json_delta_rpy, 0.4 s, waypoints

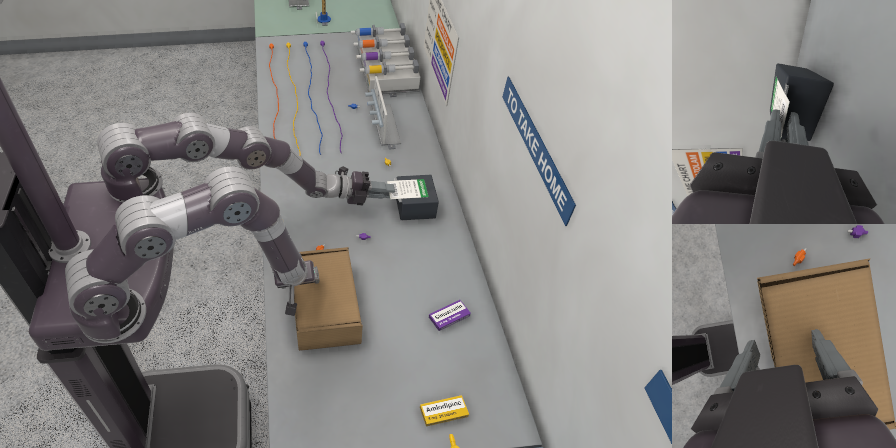R 442 20 949, 10 46 -88, 99 0 11, 76. L 731 339 925, 98 -2 -20, -20 0 -98, 13. Base. Camera 440 -893 2186, 7 66 -75, 99 -10 0

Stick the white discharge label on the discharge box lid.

{"right": {"position": {"x": -1.9, "y": 0.2, "z": -5.9}, "rotation": {"roll": -0.1, "pitch": 1.1, "yaw": -0.1}}, "left": {"position": {"x": 8.0, "y": -0.8, "z": -2.0}, "rotation": {"roll": -0.2, "pitch": 0.0, "yaw": 0.7}, "grip": 0.08}, "base": {"forward": -0.4, "left": -0.2, "turn_left": 0.0}}
